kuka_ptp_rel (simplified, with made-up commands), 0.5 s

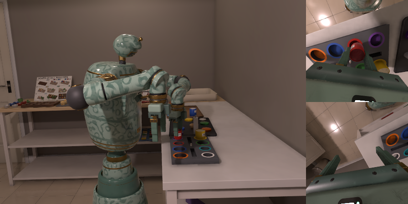R joints 99 84 -79 110 137 -125 70, 401 -449 191, 1 -1 -100, -1 100 -1, 110. L joints 92 -4 -92 86 118 -108 111, 404 -96 83, 1 2 -100, 25 97 2, 39. Torso joints 310. Base. Camera 652 -1350 490, -28 94 -19, 96 28 -4

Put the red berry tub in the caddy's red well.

R: PTP_REL {A1 -0.05, A2 0.10, A3 0.00, A4 -0.07, A5 -0.07, A6 0.11, A7 -0.23}
L: PTP_REL {A1 -0.78, A2 -0.94, A3 -0.28, A4 -1.36, A5 -0.90, A6 0.48, A7 -0.80}
L: GRIP(29.5)
